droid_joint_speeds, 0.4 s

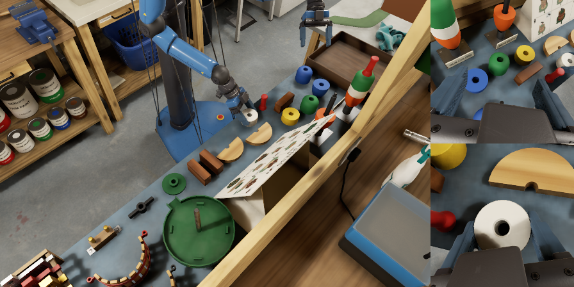R joints -3 -22 94 2 -34 -3, 412 -193 28, 62 5 -78, 9 -100 1, 71. L joints 9 2 105 46 -82 -62, 534 122 240, 42 -66 -62, -84 -54 0, 94. Torso joints 821. Base. Camera 712 -979 1013, -29 49 -82, 86 51 0

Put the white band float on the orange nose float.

[0.00, -0.02, 0.09, 0.00, -0.07, 0.00, 0.35, 0.00, 0.00, 0.00, 0.00, 0.00, 0.00, 0.00, 0.000, 0.000, 0.000, 0.000]
